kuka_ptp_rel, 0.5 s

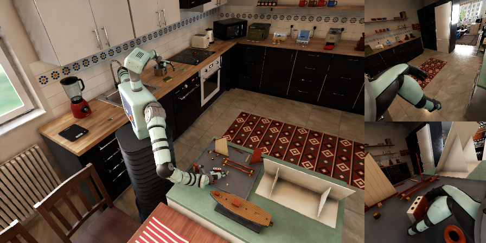R joints -24 57 -21 86 24 22 82, 298 -438 30, 51 66 -55, 80 -60 1, 76, tips 13 -5 105, 18 84 105, 4 84 106. L joints -1 87 22 103 134 -77 45, 402 402 437, 0 -57 -82, -100 0 0, 62, tips 13 -2 105, 20 -77 106, 5 -77 106. Torso joints 411. Base. Camera -304 -1223 1164, 35 73 -58, 88 -48 -7

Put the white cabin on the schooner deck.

R: PTP_REL {A1 0.96, A2 -0.30, A3 -1.47, A4 -2.12, A5 -0.83, A6 4.15, A7 0.74}
L: GRIP(62.5)
